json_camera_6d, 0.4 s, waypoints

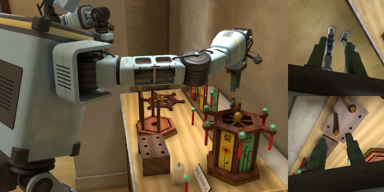R 379 -38 1159, 3 92 39, -59 33 -73, 34. L -203 -200 1414, 2 92 39, 75 24 -61, 34. Base. Camera 683, -3 -92 -40
{"right": {"position": [0.379, -0.038, 1.159], "rotation": [0.806, 0.214, -0.552, -0.591, 0.332, -0.735], "gripper": 0.034}, "left": {"position": [-0.203, -0.200, 1.414], "rotation": [0.658, -0.311, 0.685, 0.752, 0.244, -0.612], "gripper": 0.034}, "base": [0.000, 0.000, 0.000]}

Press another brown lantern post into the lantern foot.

{"right": {"position": [0.382, 0.049, 1.196], "rotation": [0.806, 0.213, -0.553, -0.592, 0.332, -0.735], "gripper": 0.034}, "left": {"position": [-0.203, -0.200, 1.414], "rotation": [0.658, -0.311, 0.686, 0.752, 0.244, -0.612], "gripper": 0.034}, "base": [0.000, 0.000, 0.000]}
